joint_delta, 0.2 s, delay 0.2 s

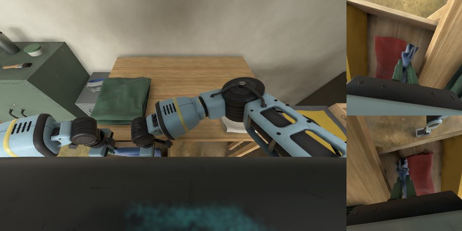R joints 98 -6 -110 94 76 -73 14, 315 101 800, -1 -1 -100, -100 -1 2, 10. L joints 86 67 -100 129 62 -72 -22, 313 291 798, -3 0 -100, 100 1 -3, 10. Torso joints 452. Base. Head 0 57. Camera 156 0 1353, 54 0 -84, 0 -100 0

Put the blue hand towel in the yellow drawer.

R475494488484492511497495 L474494489483483522499495 B500500500
